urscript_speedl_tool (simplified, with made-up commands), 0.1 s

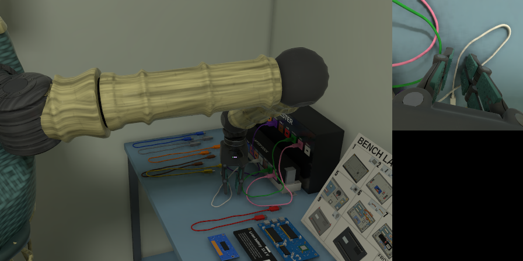R 125 835 1280, 0 100 0, -100 0 -2, 25. Base. Camera 862, 1 45 89, 100 -2 0

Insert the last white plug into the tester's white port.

speedl(in_tool([-0.112, 0.019, 0.004, -0.01, 0.01, -0.15]), a=5)
rq_move(199)
set_base([0.000, 0.000, 0.00])
